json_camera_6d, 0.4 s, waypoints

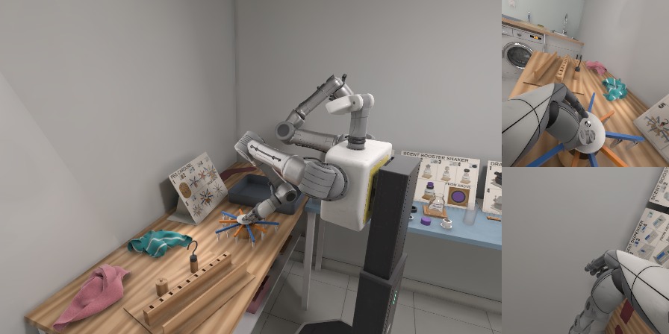R 421 -426 1765, -57 -37 73, 73 19 66, 104, tips 9 -10 133, 25 112 135, 7 113 135, -11 113 131. L -21 243 1556, -68 44 58, 45 -37 81, 13, tips 15 -31 134, 17 -73 135, 7 -48 71, -11 -45 63. Base. Camera 893, 0 -93 -36
{"right": {"position": [0.421, -0.426, 1.765], "rotation": [0.384, -0.910, -0.156, 0.725, 0.192, 0.661], "gripper": 0.104, "thumb": [0.009, -0.010, 0.133], "index": [0.025, 0.112, 0.135], "middle": [0.007, 0.113, 0.135], "ring": [-0.011, 0.113, 0.131]}, "left": {"position": [-0.021, 0.243, 1.556], "rotation": [-0.575, -0.816, -0.051, 0.451, -0.368, 0.813], "gripper": 0.013, "thumb": [0.015, -0.031, 0.134], "index": [0.017, -0.073, 0.135], "middle": [0.007, -0.048, 0.071], "ring": [-0.011, -0.045, 0.063]}, "base": [0.000, 0.000, 0.000]}

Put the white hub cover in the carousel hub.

{"right": {"position": [0.421, -0.426, 1.765], "rotation": [0.383, -0.910, -0.158, 0.725, 0.190, 0.662], "gripper": 0.104, "thumb": [0.009, -0.010, 0.133], "index": [0.025, 0.112, 0.135], "middle": [0.007, 0.113, 0.135], "ring": [-0.011, 0.113, 0.131]}, "left": {"position": [-0.022, 0.250, 1.558], "rotation": [-0.576, -0.816, -0.050, 0.452, -0.369, 0.812], "gripper": 0.014, "thumb": [0.015, -0.030, 0.135], "index": [0.017, -0.074, 0.135], "middle": [0.007, -0.048, 0.072], "ring": [-0.011, -0.045, 0.063]}, "base": [0.000, 0.000, 0.000]}
